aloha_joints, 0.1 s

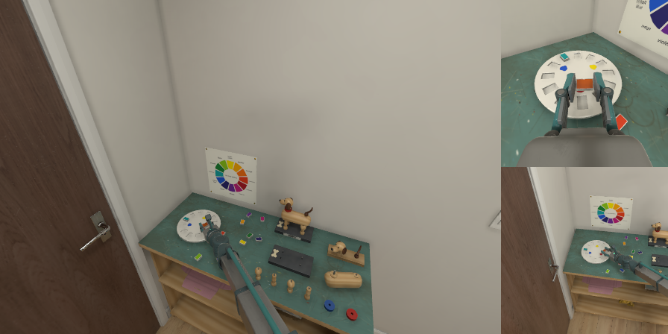R joints -48 73 163 166 95 -5 79, 690 734 80, 58 77 -28, 81 -58 8, 30. Torso joints 680. Base. Camera 38 205 894, 79 34 -51, 39 -92 0
[-0.834, 1.280, 0.163, 0.166, 1.660, -0.085, 1.376, 0.31, 0.680, 0.000, 0.000, 0.000]

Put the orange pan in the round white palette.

[-0.860, 1.295, 0.173, 0.176, 1.889, 0.138, 1.245, 0.27, 0.680, 0.000, 0.000, 0.000]
